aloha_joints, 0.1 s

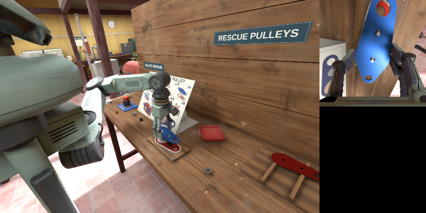R joints -51 104 69 131 66 96 14, 542 -98 71, 0 1 -100, -99 13 0, 71. Torso joints 605. Base. Camera 93 -444 467, 71 56 -42, 59 -80 -8
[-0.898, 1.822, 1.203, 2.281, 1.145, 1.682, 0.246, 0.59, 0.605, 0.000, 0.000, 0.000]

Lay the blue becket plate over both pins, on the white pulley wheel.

[-0.900, 1.804, 1.238, 2.299, 1.180, 1.662, 0.243, 0.51, 0.605, 0.000, 0.000, 0.000]
